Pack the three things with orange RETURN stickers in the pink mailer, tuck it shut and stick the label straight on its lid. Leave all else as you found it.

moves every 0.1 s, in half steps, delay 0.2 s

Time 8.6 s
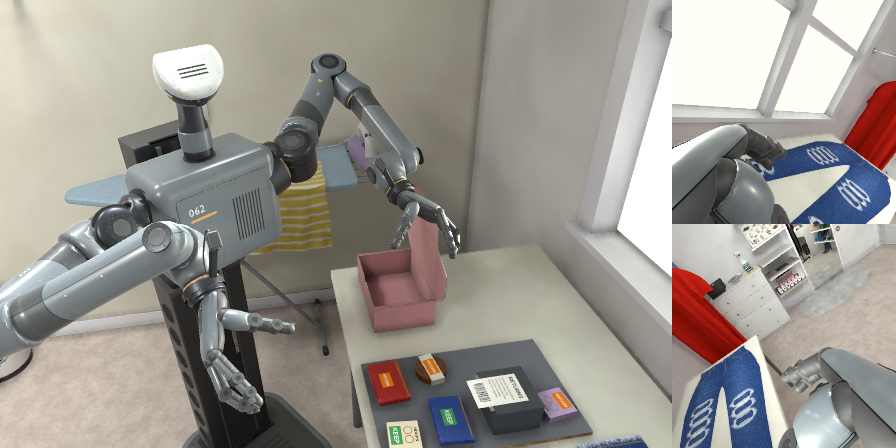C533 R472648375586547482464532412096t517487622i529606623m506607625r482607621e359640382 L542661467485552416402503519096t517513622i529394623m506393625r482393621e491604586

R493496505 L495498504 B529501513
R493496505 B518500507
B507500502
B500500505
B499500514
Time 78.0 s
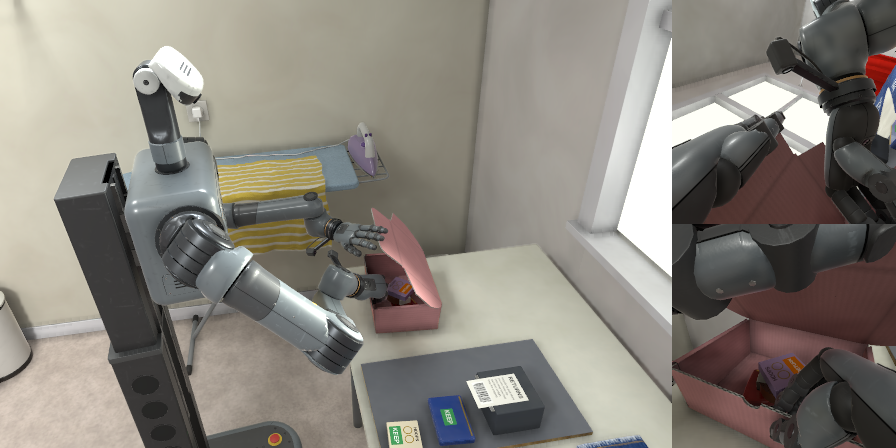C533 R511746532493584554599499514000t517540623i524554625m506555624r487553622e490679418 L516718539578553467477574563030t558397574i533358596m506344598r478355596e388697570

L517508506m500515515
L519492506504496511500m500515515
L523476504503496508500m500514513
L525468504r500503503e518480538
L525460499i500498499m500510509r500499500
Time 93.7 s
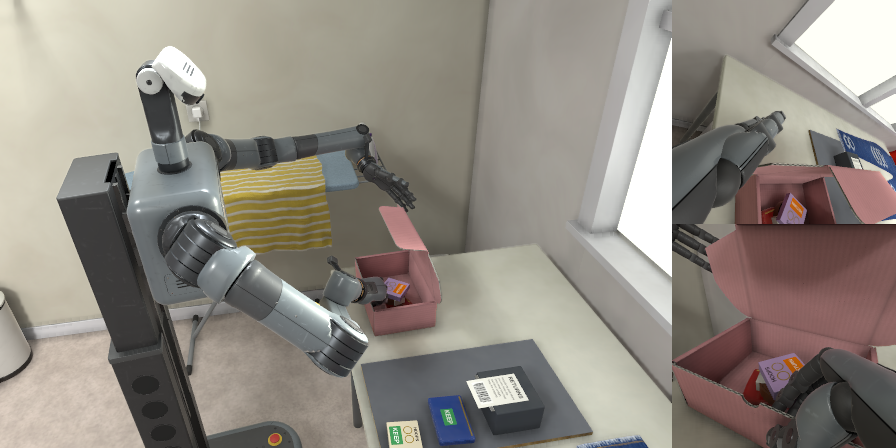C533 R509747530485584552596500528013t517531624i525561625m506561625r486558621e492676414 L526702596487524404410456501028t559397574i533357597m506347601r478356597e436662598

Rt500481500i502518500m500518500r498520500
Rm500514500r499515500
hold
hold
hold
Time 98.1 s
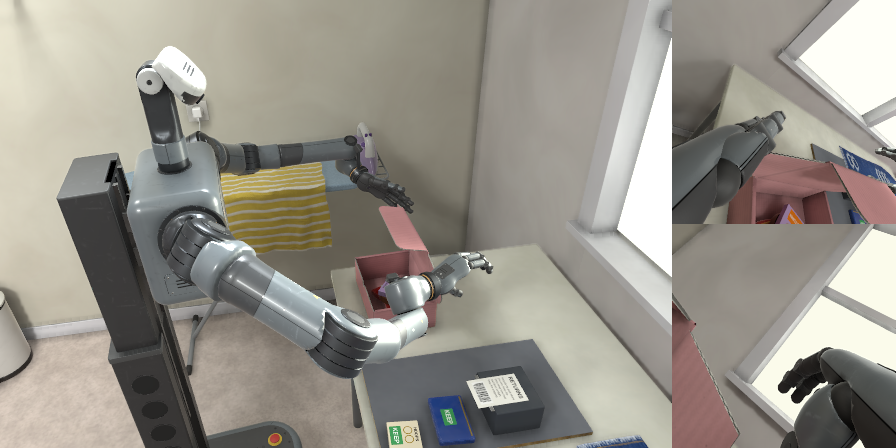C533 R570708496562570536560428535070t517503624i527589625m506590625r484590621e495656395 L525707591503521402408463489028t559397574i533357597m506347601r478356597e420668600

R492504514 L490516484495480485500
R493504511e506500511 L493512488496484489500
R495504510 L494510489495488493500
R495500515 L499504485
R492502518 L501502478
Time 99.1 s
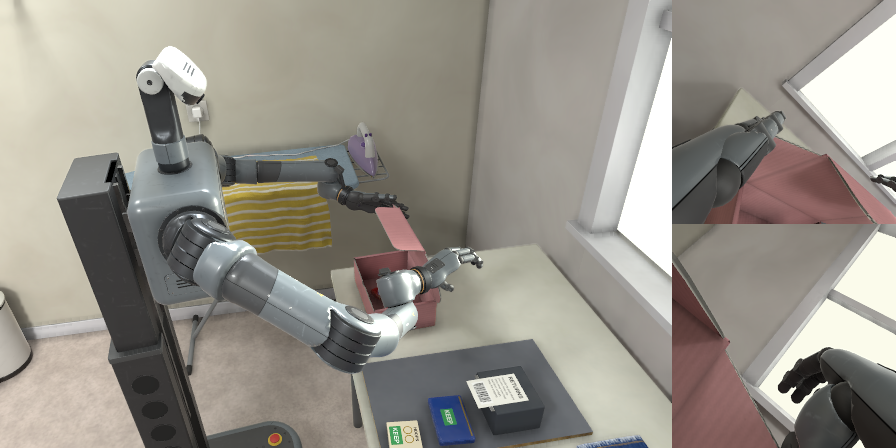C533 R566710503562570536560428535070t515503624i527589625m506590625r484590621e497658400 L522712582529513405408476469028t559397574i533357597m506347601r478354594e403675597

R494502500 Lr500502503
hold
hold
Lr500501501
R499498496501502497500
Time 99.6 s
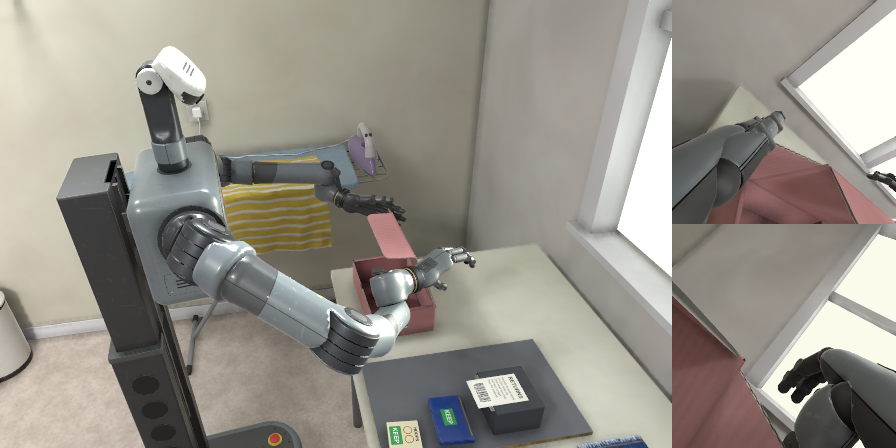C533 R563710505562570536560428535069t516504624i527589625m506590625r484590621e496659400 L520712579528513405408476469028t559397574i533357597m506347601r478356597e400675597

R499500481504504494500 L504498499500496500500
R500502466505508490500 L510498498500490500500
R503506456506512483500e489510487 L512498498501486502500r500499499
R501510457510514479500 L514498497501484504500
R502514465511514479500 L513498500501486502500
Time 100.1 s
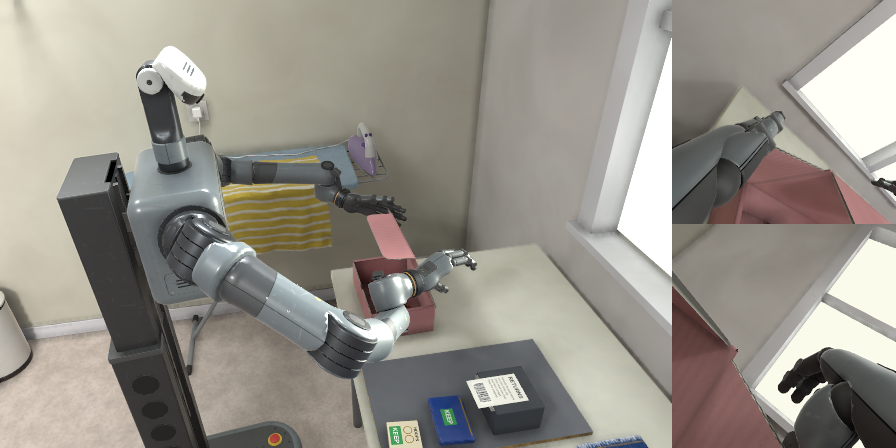C533 R563710501566566535558425532069t516504624i527589625m506590625r484590621e495661398 L521712579531513406409476466028t559397574i533357597m506347601r478357598e400675597

R502514476510514481500 L509496501500490500500
R500510494506510487500
R498504507504506492500 L502500499
hold
hold
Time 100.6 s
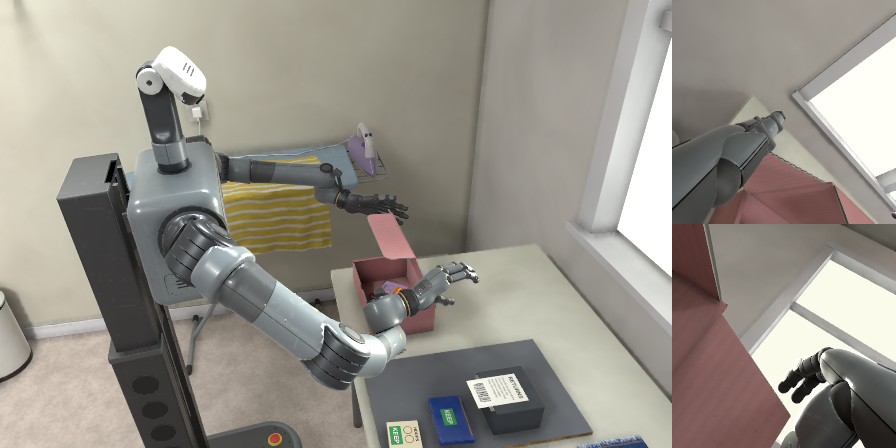C533 R564712493580551532548414519069t516504624i527589625m506590625r484590621e492667399 L524711579541514410413475457028t559397574i533357597m506347601r478356597e398673598

hold
R487498498503500490500 L497504497
R475498501506500483500 L494508494499500498500
R477500502506500483500 L493506492
R487498505505500485500 L495502491
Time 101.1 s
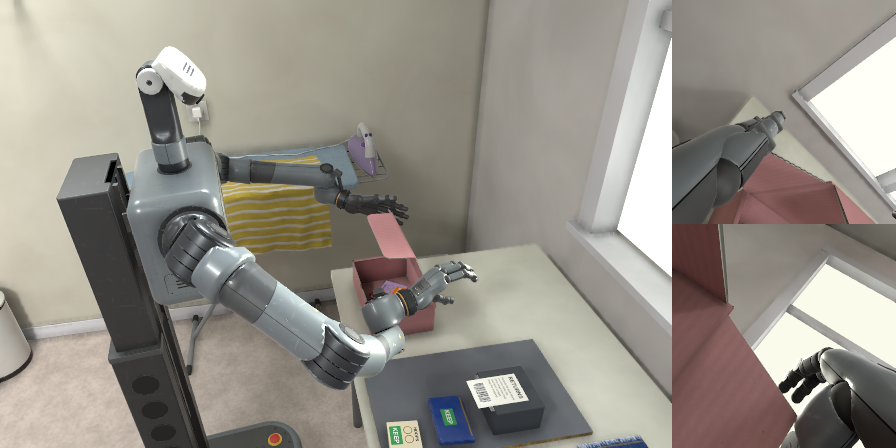C533 R563712494582547532544412517069t516504624i527589625m506590625r484590621e492668400 L524712579541514410413475457028t559397574i533357597m506347601r478356597e398673598

R493500509 L497502491
R493502511 L498502488
R489502510 L495502485r500500499
R484504510t502499500 L492502484e494496502
R483504511 L489502483r500502503e492496501
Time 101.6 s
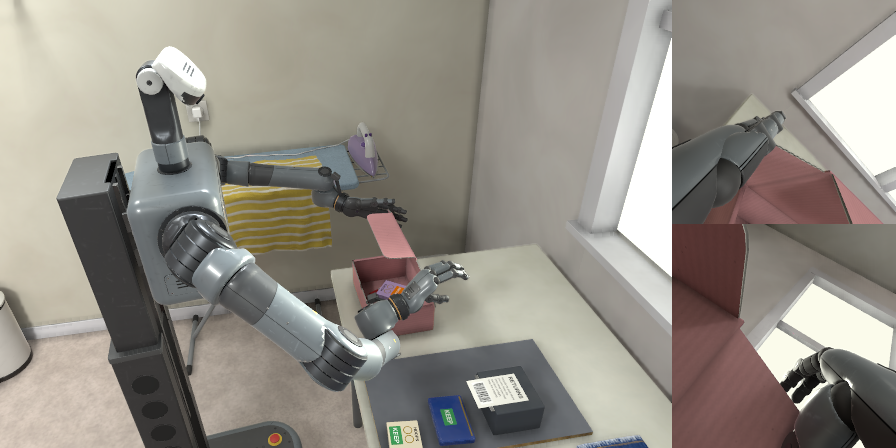C533 R559712496586538533535407514069t515504624i527589625m506590625r484590621e491672403 L523713576541514410413475457028t559397574i533357597m506347601r478354596e397674597

R484504510t504499500 L488502483499502498500r500502502e491500499
R488502509t505500500 L492502484m500501501r500503504
Rt507500500 Lr501505507
Rt507501500 Lm500501502r501504505
Rt508501500 Lt499500500m500501502r501505505
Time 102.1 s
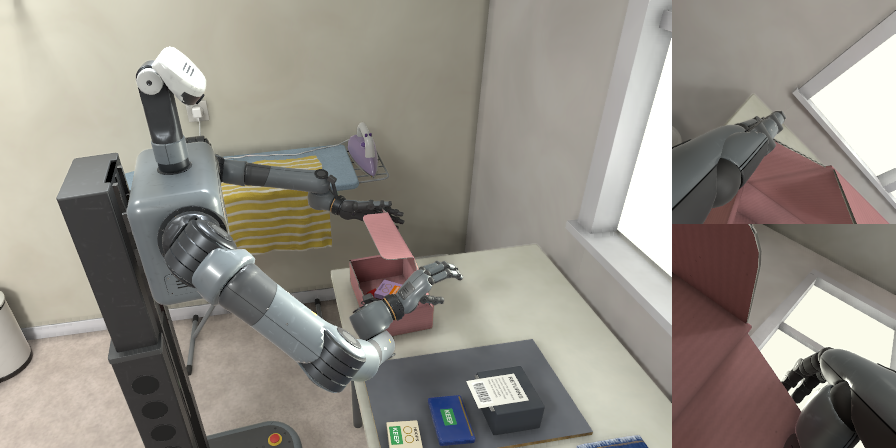C533 R556713497586538534535407515070t513503623i527589625m506590625r484590621e490673403 L520714575542514411414476455028t559397574i533357596m506347600r478352593e394673598

L500498489r500504504
Rt508501501 L497506486502504499500m500502503r500504503
L496514484504504501500r500503503
R496500508 L495514481504504501500m500502502
R497500510 L492510477504504501500m500504504
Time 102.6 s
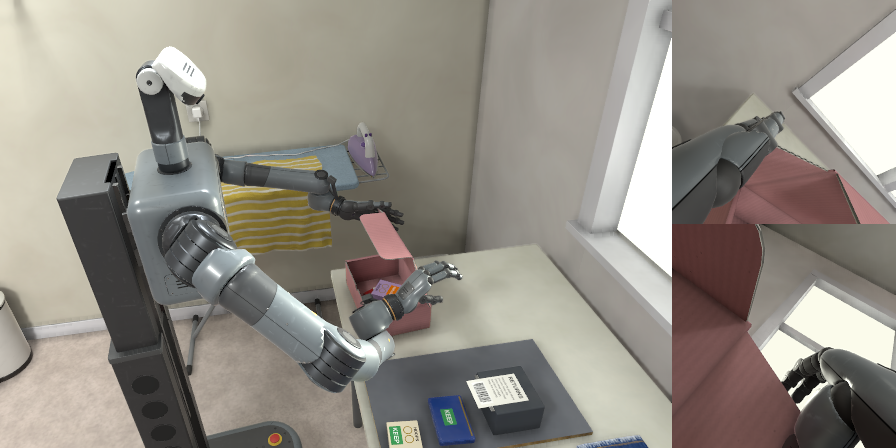C533 R556713497586538534535407515070t516503623i527589625m506590625r484590621e490673403 L520715574542515411414476455029t558397574i533357597m506346600r478357597e394673598

R495500510 L487506471t499500500
L483504466t499499500m500501500
L482504462m500499499
Rt507501501 L481504466t499499500m500498498
L486504480t499500500m500498498
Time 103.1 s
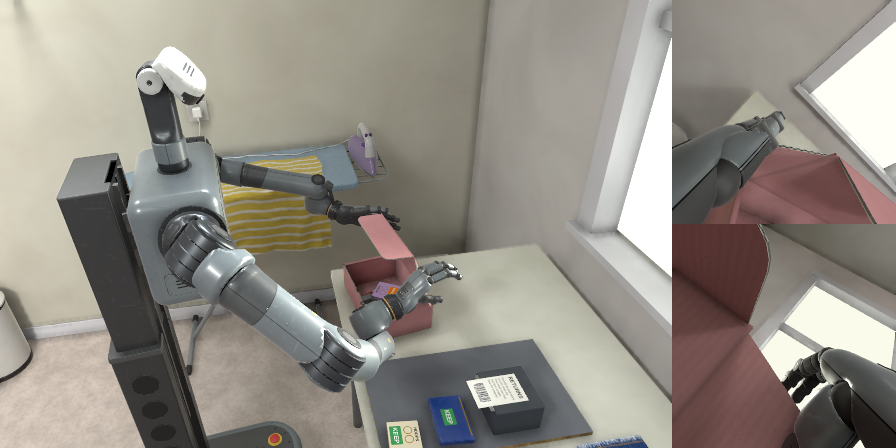C533 R556713497586538534535407515070t516503623i527589625m506590625r484590621e490673403 L517718570542519411414477455027t558397574i533357597m506350604r478357598e392672598

Rt503501500 Lt501500500r500499500
Lr500498498
Rt500501500 Lt500500501r500497498
R497500503t499501500 Lr500498498
R493500505 L502500493
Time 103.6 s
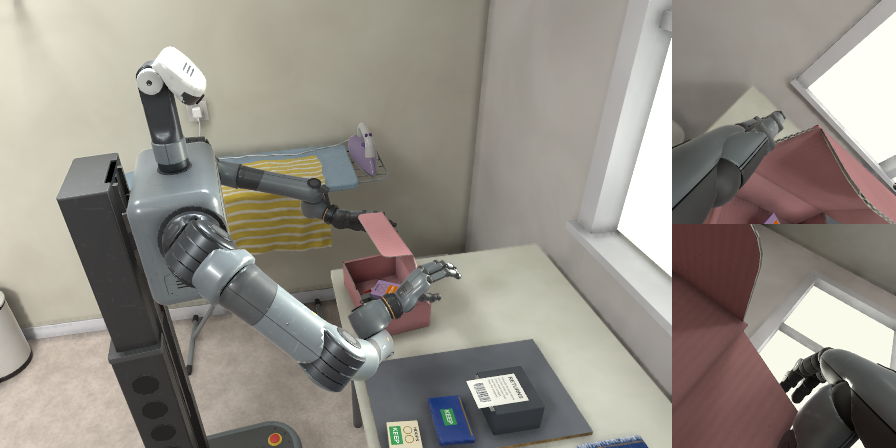C533 R555713498586537534535407514069t521504624i527589625m506590625r484590621e490673404 L514719566541519411413477456028t559397574i533357597m506347601r478358599e390672597

R490502508t499501500 L502500489t498499500r500499498
R486502509e501502508 L503500486r500500499
R483504512 L503502486
R478506515501500502500t501500500 L504502488t500500499r500500501
R474508516499500504500 L507502491
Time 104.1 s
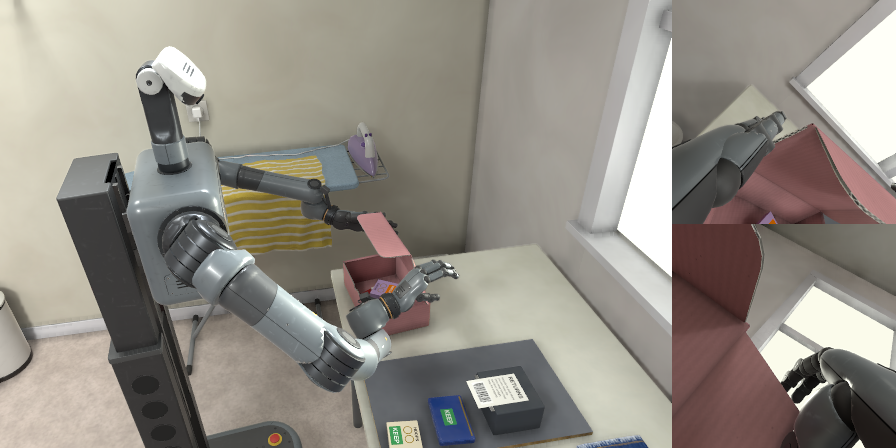C533 R554713499586537534535407514069t517504624i527589625m506590625r484590621e490674404 L514718565540519410413477456028t559397574i533357597m506347601r478355596e390672597

R471508515498498507500t502499500 Lt499500500
R473510512497498510500t503499500 L505500496t499500500r500500499
R473510514498500511500 L506500498t500500501r500501500
R474510516496500512500 L506500500r500504504
R475510518494498513500 L504500501r500500499
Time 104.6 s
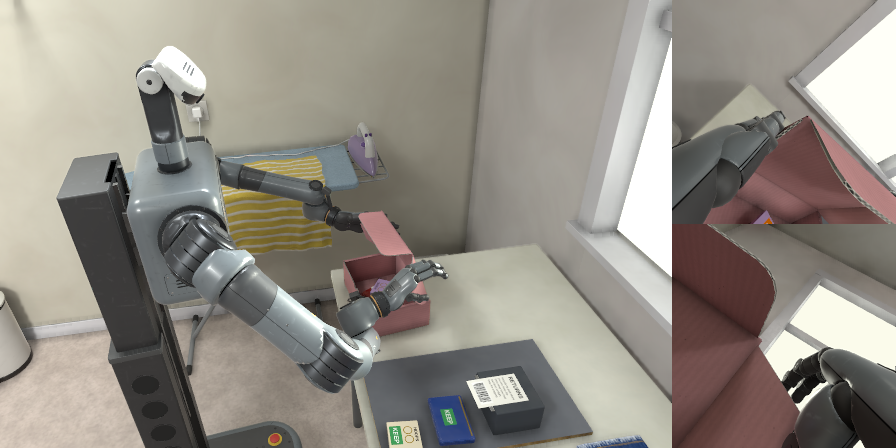C533 R547716501584542534538409516069t516504623i527589625m506590625r484590621e489675404 L516719563541518410413477456028t558397574i533357597m506347601r478355597e392672598

R477510519495498515500 L502502499t498499500r500498497
R482510521497500514500t502501500 L501502497
R486508520496500512500 Lr500497495
R490504514e505498507 Lt499500500r500497494
R496502506499500503500
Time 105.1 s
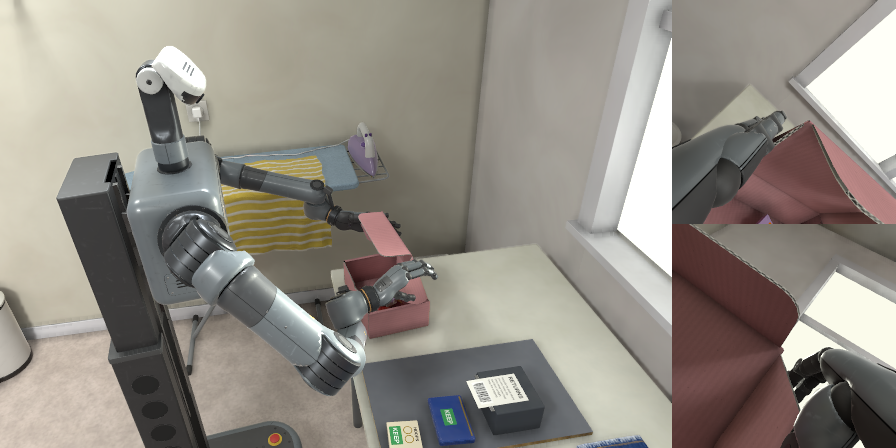C533 R541719506578553533549415521070t517503623i527589625m506590625r484590621e488677405 L517718564541519411413478456028t559397574i533357597m506347601r478358600e393672598

Lt498500500r500499497
Lr500499500
R501500497 L500498500t498499500r500502503
R507498491 L498496511501498497500r500501501
R513496484 L496492523501496496500
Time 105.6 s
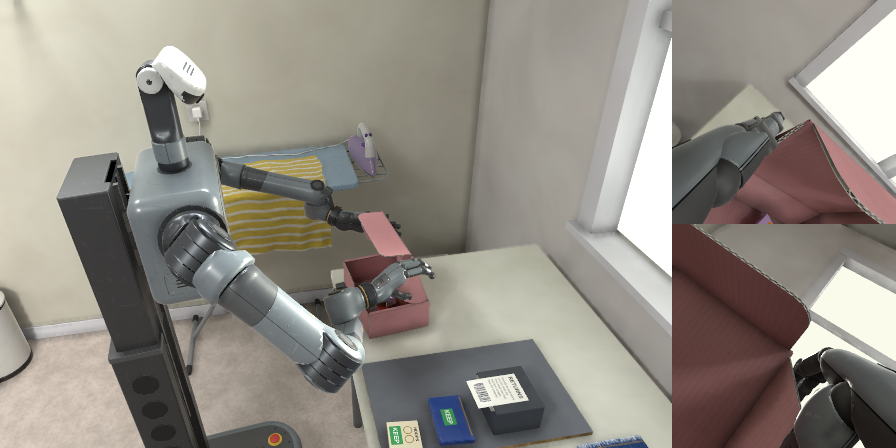C533 R540719508576556532551417522069t518504623i527589625m506590625r484590621e488676406 L517719564540518410413477456028t557397574i533357597m506347601r478355595e393673598

R518496481t500500501 L493490528501496496500r500499499
R522494477 L489490529500496494500t501500500
R522494479 L477494525502496493500
R520494484 L464498517501494491500
R512496491 L454500508501494491500t501501500
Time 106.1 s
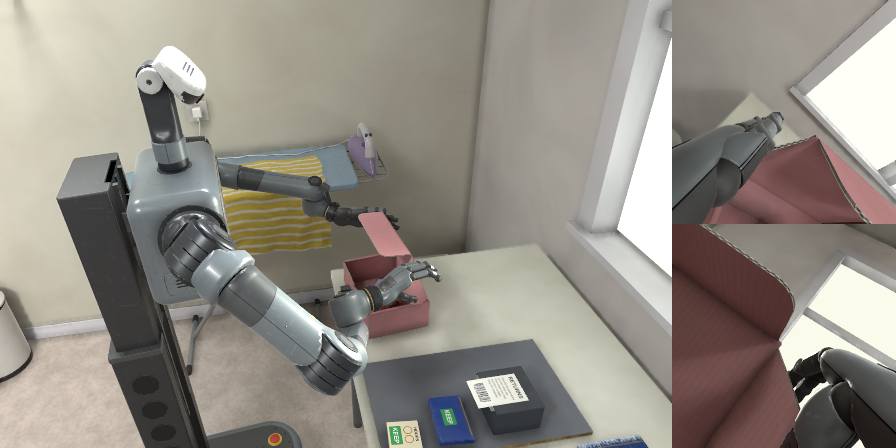C533 R544719503576556532551417522070t518503624i527589625m506590625r484590621e489674402 L515717569543517412413481454027t556396574i533357597m506347601r478356597e389674596

Rt499500500 L447504500501494491500e447512470
Rt499500499 L452506498499496492500
L463506497500496494500
L480502499
L494500500t500499500
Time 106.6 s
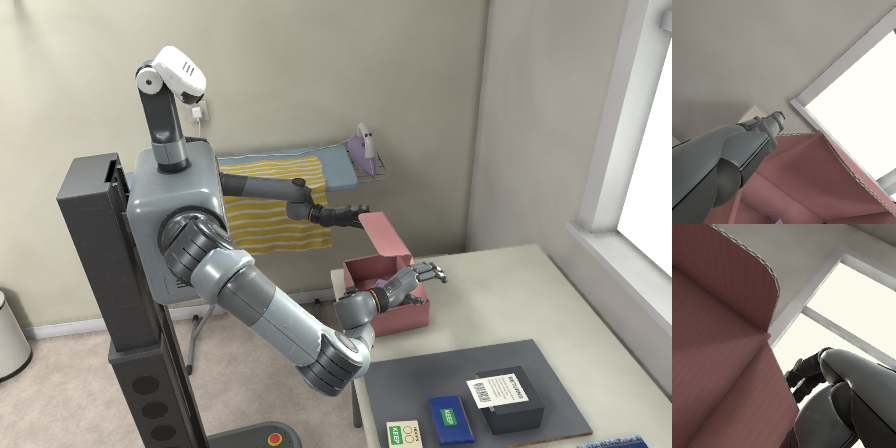C533 R546718501576556532551417522069t517504624i527589625m506590625r484590621e489673401 L503717572549515414415488449028t558397574i533357597m506347601r478356597e376678589

Rt500499500
R500500500
R498500501 L499500496r500500501
R491502505500498500500 L495502487
R481504513 L492504477
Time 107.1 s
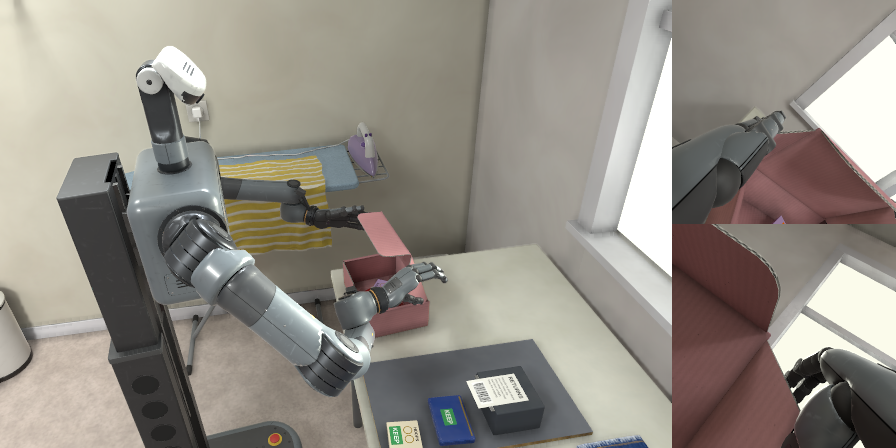C533 R546718501576556532551417522070t516503623i527589625m506590625r484590621e489673401 L501718572550515415415489448028t559397574i533357597m506347601r478356597e373678586

R475506520501498502500 L491504469499498498500r500500501
R477506523499500504500t501500500 L490506467r500501501
R482508526496500508500e504508518 L491506465
R487508528496498512500e506502517 L496504465500502500500r500501501
R495500527502490518500 L496504472500504500500r500501501
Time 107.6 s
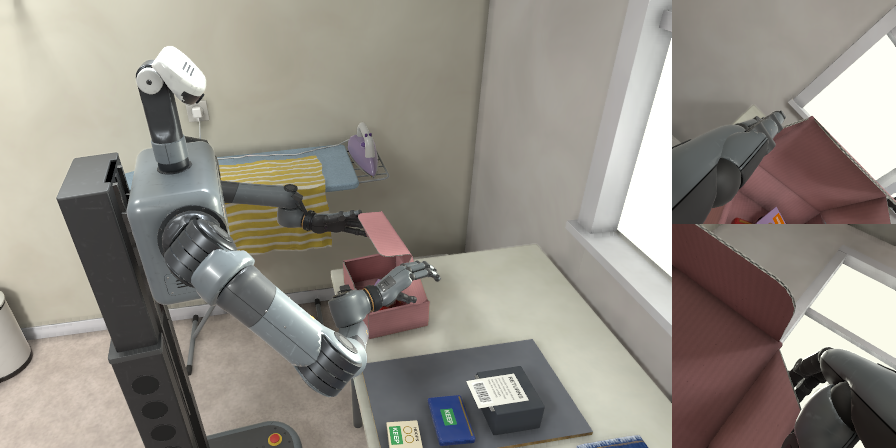C533 R542719505575557533552418523070t516503623i527589625m506590625r484590621e488675403 L499719566551514415416490447028t559397574i533357597m506347601r478355596e371679584

R501490525511482524500t502501500 L497502480500506500500r500500499
R503484520516478526500 L495502487501508502500
R500482517516476526500 L497502491503508501500r500499498
R498480513516476526500 L497502492503510501500
R500476511516478526500 L497502492503510501500r500498496
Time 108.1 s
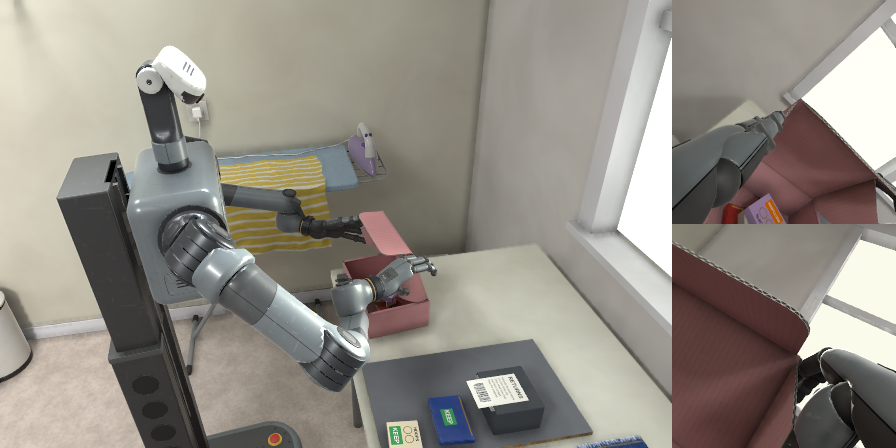C533 R540719512560567544563427526070t516503623i527589625m506590625r484590621e490672403 L498720559548515414414490450028t559397574i533357596m506347601r478357599e370679584

R499476509514478527500t502501501 L497502492503510501500r500497495
R498476507516478526500e506470481 L498500494503510501500m500501501r500497496
R498476507515480524500t503502501e503478484 L499500496503510501500
R499482504512484521500e493498486 L499500498503510501500i500502502m500501502
R499490503507490512500
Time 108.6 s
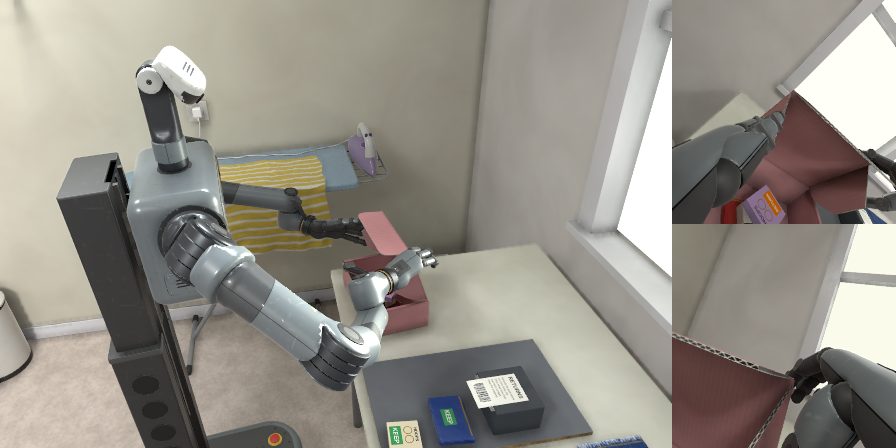C533 R539713516531571563573440531071t516502624i527589625m506590625r484590621e492664396 L497720558542518411411490456029t559397574i534356595m506346600r478358600e372678586

L500500500500504500500i500503503
Rt502502500 Lm500503503
Li500503503m500504504
Lm500503503
Rt502502500 Li500503503m500500499
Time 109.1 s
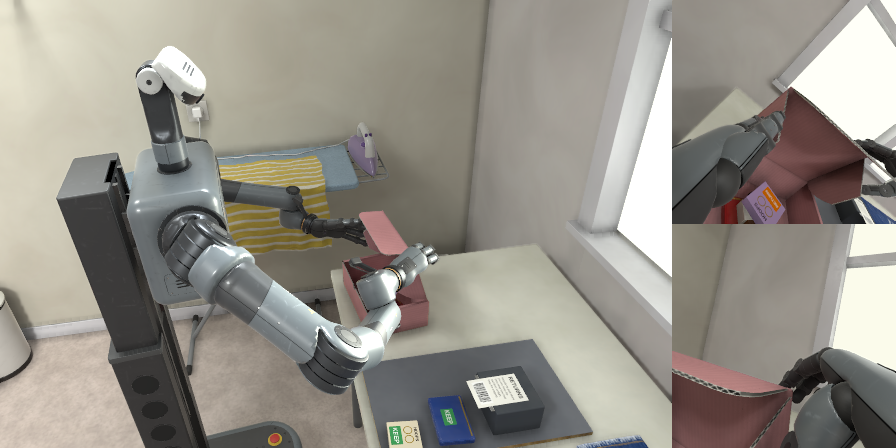C533 R538711516519570569577446535070t517503624i527589625m506590625r484590621e491663394 L496720558538519409409490460028t559397574i533357596m506347602r478358600e373678587

Li500503503
R501500502
R499500504 L505500496500504500500m500499499
R502498506502504499500e495514504 L511500500i500502503
R506500504502506499500e493518505 L515500507500506500500
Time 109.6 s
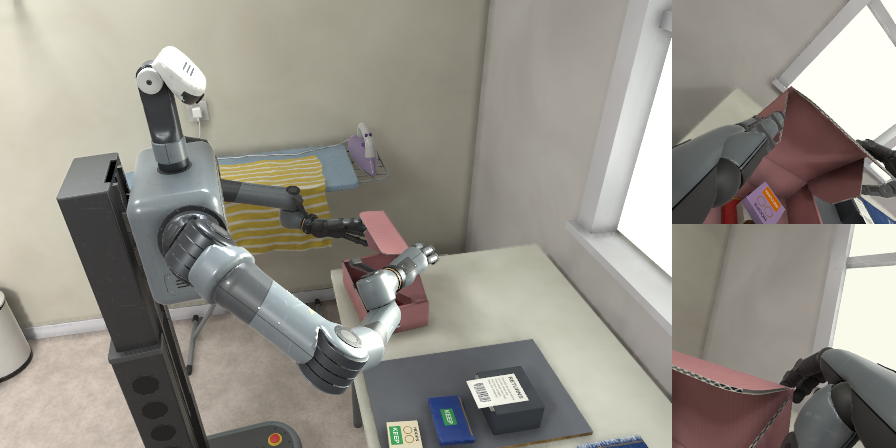C533 R538711517519570569576446534069t517504624i527589625m506590625r484590621e491663394 L496720558538519409409490460027t559397574i533359597m506348602r478358600e373678587

R508502504501508502500e496514506 L519500510500510500500
R510500503501510502500t501500500 L524500513500510500500i500500501
R510500503500510500500 L527502516501510502500i500499500
R510500503500510500500 L527502516501510502500e540502515
R508500504500510500500t501499500 L524500513500510500500i500503503e536500512
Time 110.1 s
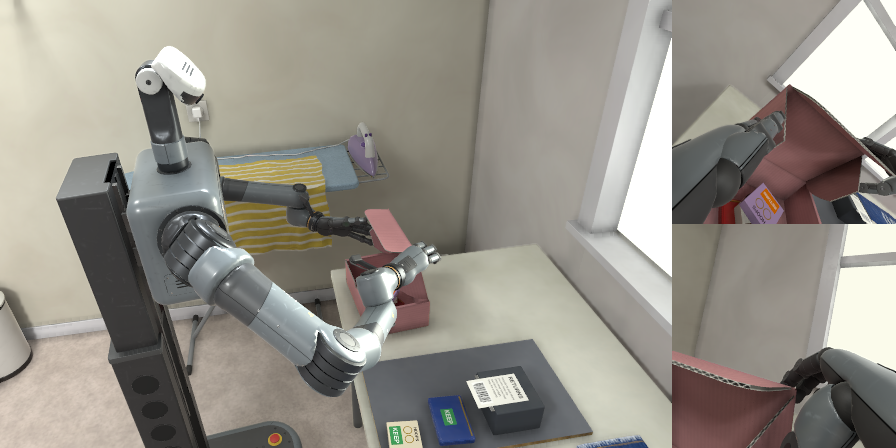C533 R540711517522570568579446530068t518505624i527589625m506590625r484590621e490666396 L500720560533518407407491465027t559397574i533359598m506347601r478358600e379680588

R505502502500508500500 L519500510500508500500i500500499e529502509
R503502501500506500500 L511498507500506500500i500499498e518502504
Li500497496
L502500499i500497495
Rt500499500 Li500497495
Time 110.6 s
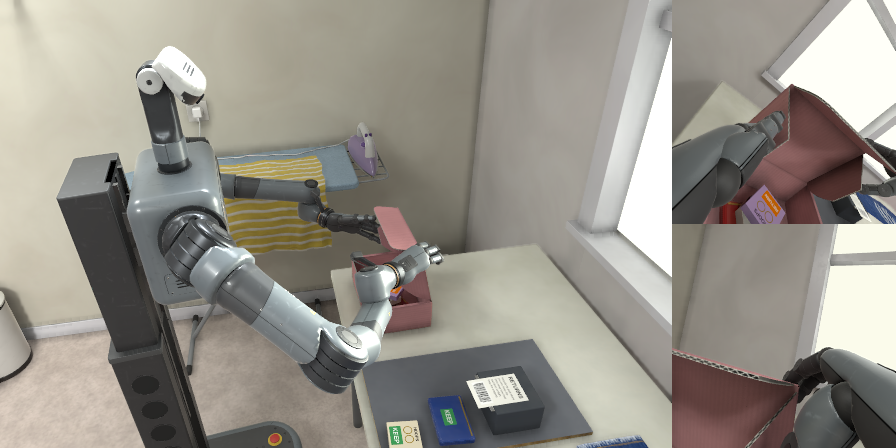C533 R542711518527570566581446524069t517504624i527589625m506590625r484590621e491667397 L506720563526518405404490472027t559397574i533360600m506347601r478358600e387680591

R501500502 Li500497495
Li500498495
Rt500501500
hold
hold
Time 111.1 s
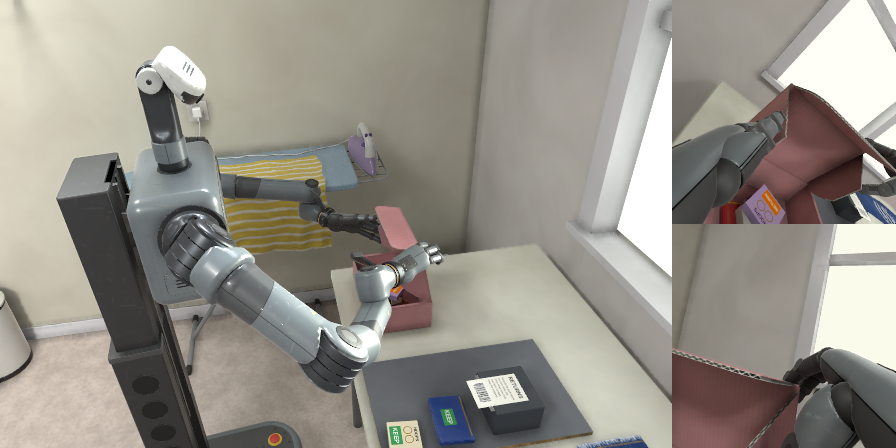C533 R542711518527570566581446524070t517503623i527589625m506590625r484590621e491667398 L506720563526518405404490472028t559397574i533357597m506347601r478358600e387680591

Rt501501500 Li500502502m500501501
R500500500t501503500i500499500m500498500r500497500 L499498498i500501503
R494498496500498500500t501508500i499493500m500492500r501492500 L494496496499502504500m500501502
R487496494499496503500t500502500i500500499m500500499r501494500 L487492494497502510500
R481496494499496503500t501507501i500497500m500499500r500495500 L485486493497502516500m500502502
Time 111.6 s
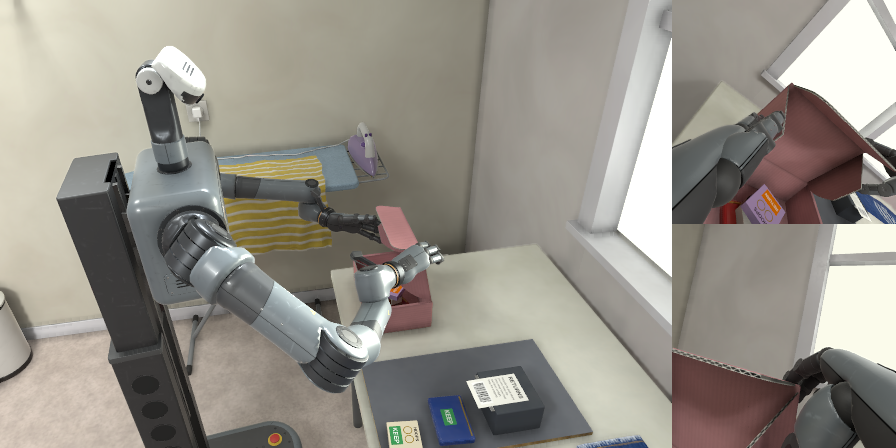C533 R542711518527570566581446524069t516504623i527589625m506589625r484590621e491667398 L506720563526519405404490472028t559397574i533357595m506346600r478358600e387680591

R478500493t501513500i500494500m500497500r500496500 L485478495495500521500i500501502m500502502
R475508494501500497500t502519499i499490500m500494500 L486480497494500525500i500501502
R475512494 L483486495493500528500
R475516494504500494500t501514498i499490499m500493499r500495500 L483492495492500531500i500500501
R474522493507500491500i499490499m500493499r501493500e483522495 L483494495491500533500m500500499
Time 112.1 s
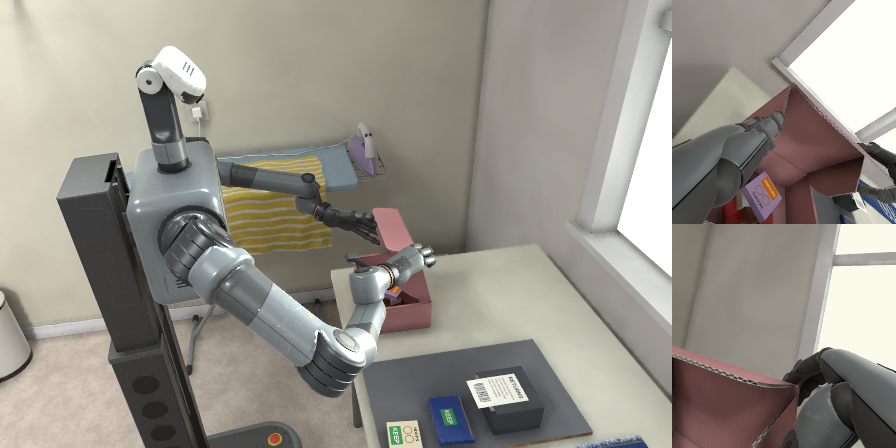C533 R537711516525570566580446526051t516516624i527583625m506583625r484581621e490667395 L502716562523519405407474473028t559397574i533357596m506348602r478358600e385670597

R472526493509502490500t501504499i499493499r501493500 L488498496491500535500m500499499
R475528494509500490500t501501500m500496500r501494500 L490500495493502534500i500502502
R477530496507500491500t501499500i500496500r500495500 L493502498493500534500i500501500
R477532496507500491500t501498501i500498501 L497502499491500535500i500501501
R482530496508502493500 L501504497493500532500i500499499
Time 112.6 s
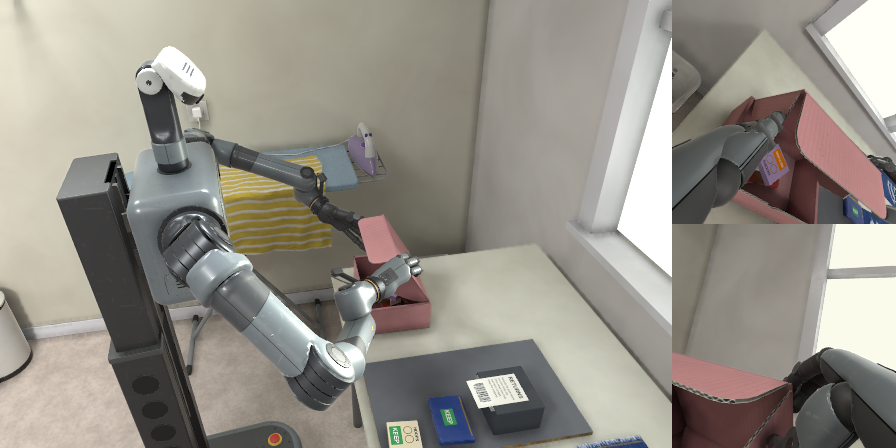C533 R530716515531564571576439522033t517526622i526575624m506575624r485573621e485673393 L498715561518518403420445475028t559397574i533357597m506347601r478358600e388655605

R484526497508500493500t500498501r500498500 L502506499495500527500i500499498
R489520498506500494500m500499500 L504506501497500520500i500499497
R491516499t500499500 L504504501497500516500i500499498
R496510499501500497500t501499500 L502502499497500510500i500499497
Li500498496
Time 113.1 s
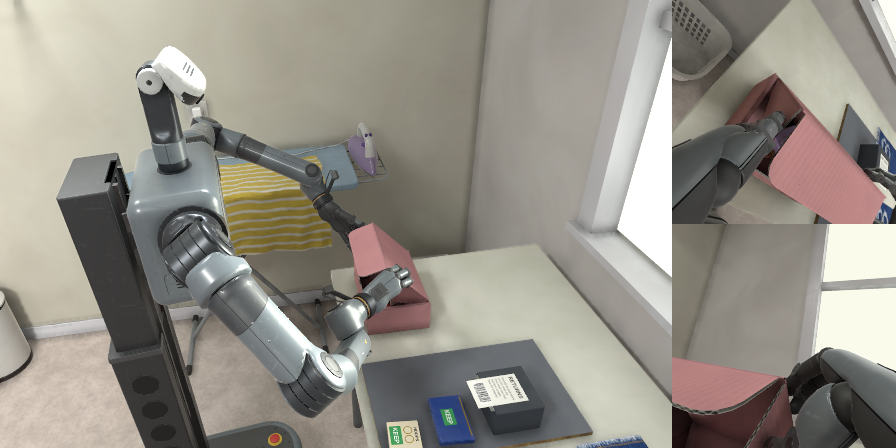C533 R525723514536556575571432517034t516524623i526575625m506574624r485569621e481678395 L498716561515517403439424478027t559397574i533359599m506347601r478358600e395649607

Rt501499500 Li500498496
Li500497495
Li500497493
Li501496492
L501498497i500496492
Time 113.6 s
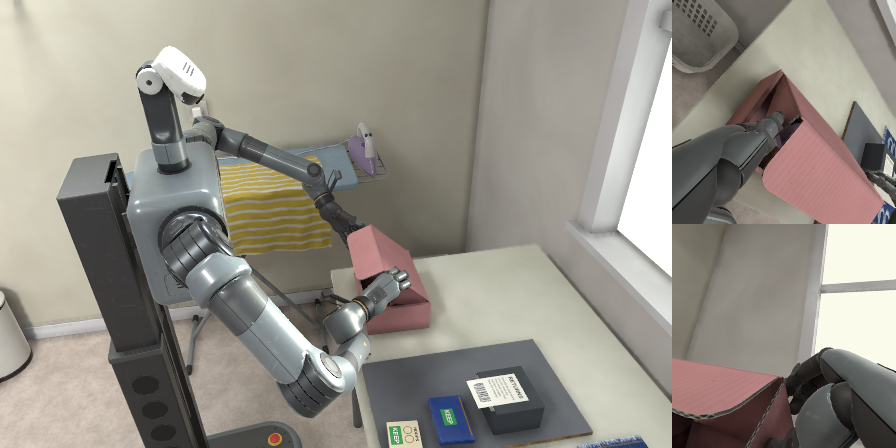C533 R525724513536556575570431517035t516522623i526575625m506573624r486568621e481678395 L498716561515516402443421478028t559397574i533358598m506347601r478358600e396649607

Li500500497
Li500500499
Li500501502
Li500501503
Li500502504
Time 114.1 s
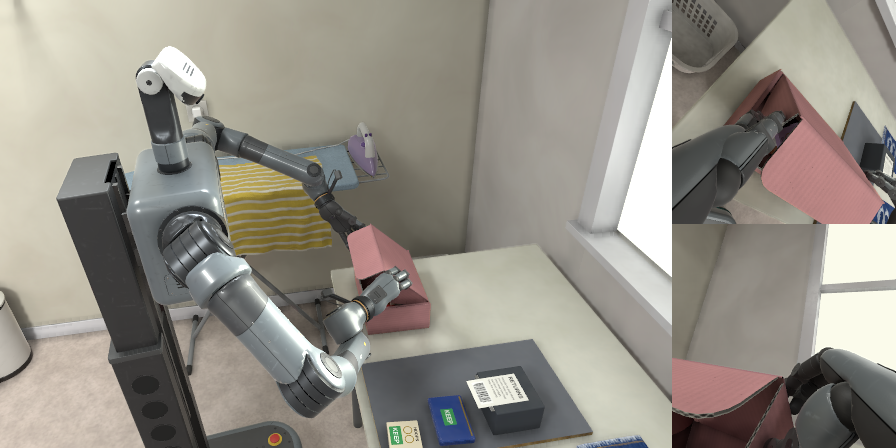C533 R525724513536556575570431517035t516522623i526575625m506573624r486568621e481678395 L498716561515516402442421478030t559397574i534354589m506347601r478358600e396648607

R497500499497498503500t501499501i500499500m500500501r500501500 L500498500i500503504
R490502495493494509500t501494501i500503500m500505501r499507501 L496494501i500503504
R487506494488492513500t501489501i501508500m500509501r499513500 L492488503i500503504
R483512495482490515500t501488500i501509500m500510500r499513500 L491488505i500503504e497478503
R482516498480492516500t500489499i501507499r499511499 L491490510i500502504e501484502
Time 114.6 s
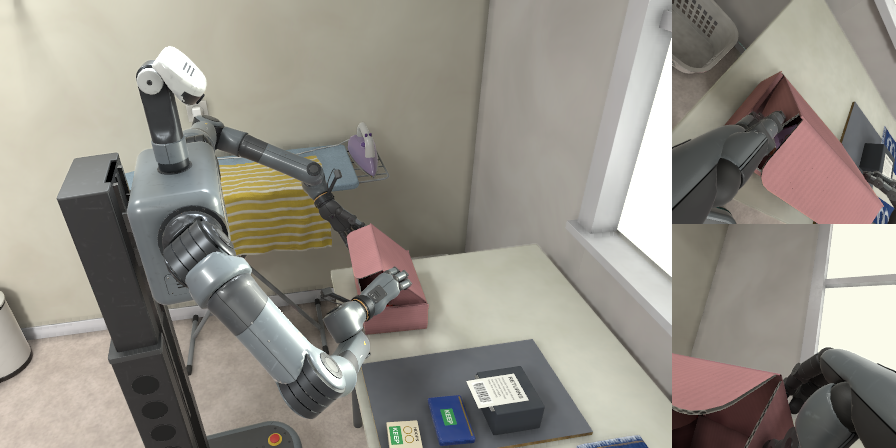C533 R523725513532560574573435522041t516519624i526577625m506576625r485572621e481677394 L498715562515516402442421478029t559397574i534355592m506347601r478358600e395648607

R483520500479494518500t500492499i500504499 L494492517i500502504
R483522500477496519500r500503500e515482501 L497494522
R484524502477498519500t501499500m500501500e522478507 L500494528
R486524503478498521500t500502500i500498500 L500496530m500501501
R489524504478500521500i500497500 L501500527
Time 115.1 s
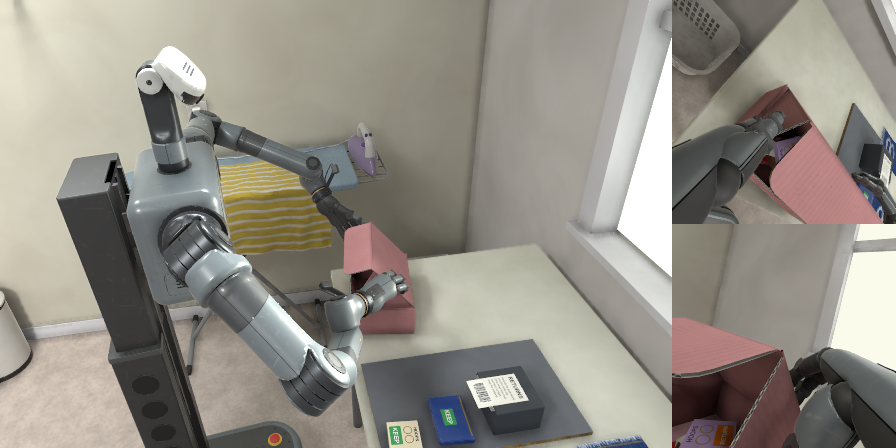C533 R519730512517577562580453537064t517506623i527589624m506585625r484585621e483673391 L496713566515516402442421478028t559397574i533357596m506346601r478358600e394644608

R491520505480500520500i500496501 L503500520
R495516504481500518500i500495501
R500504500486500509500
R506480494497500497500i500496500
R515460488506502487500
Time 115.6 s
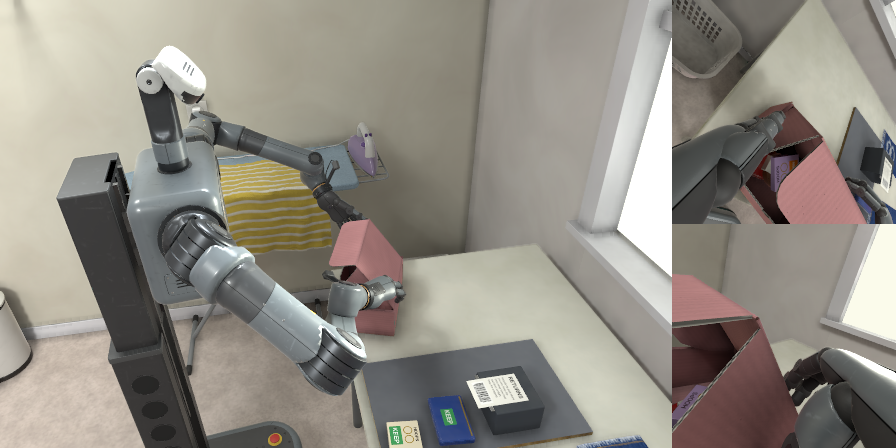C533 R516736512502588547586475544061t517508623i527586625m506585625r484585621e490666396 L497713571515516402442421479028t559397574i533358597m506347602r478358600e394645608

R522448490510506481500i500499500e493492481
R525444487510506481500i500501500e494486479
R525446474508504486500i500502500e488478468
R519456463505504492500e486472461
R510468458
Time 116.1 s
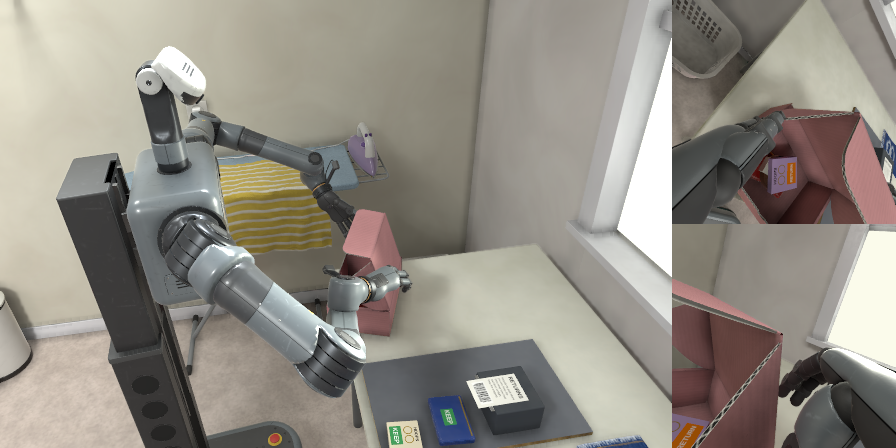C533 R521724509514585551584462539060t516508623i527583625m506585625r484585621e490663392 L497713571515516402442421479028t559397574i533358597m506348602r478358600e394645608

R505480466
hold
R499500498
hold
hold
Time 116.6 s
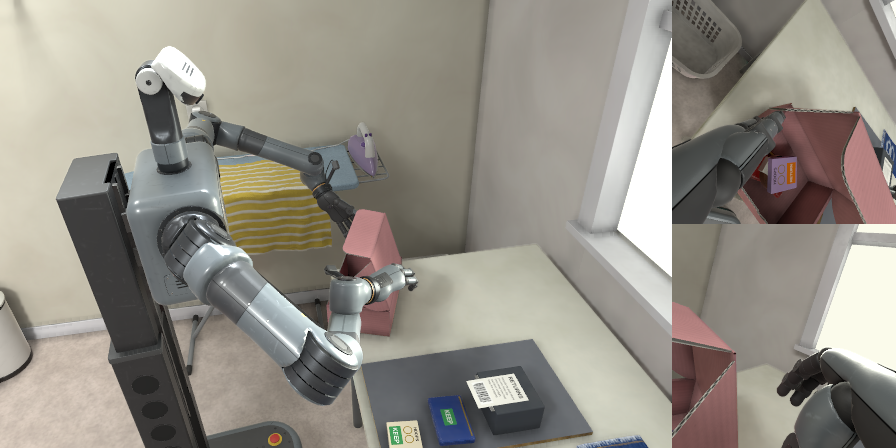C533 R523717502517583552583459537061t516508623i527585625m506585625r484585621e487657384 L497712570515516402442421479028t559397574i533358597m506348602r478358600e394645608

hold
R487502481501504504500t500503500i500498500m500498500r500498500 L497500510502500495500
R474504463501508508500t500509500i499493500m500492500r501492500 L493500522503498490500
R458506443498512511500t500512500i499488500m500488500r501488500 L489500534505496483500
R443508438497514516500t501511500i500495500m500497500r500495500e466476459 L489498540505496479500
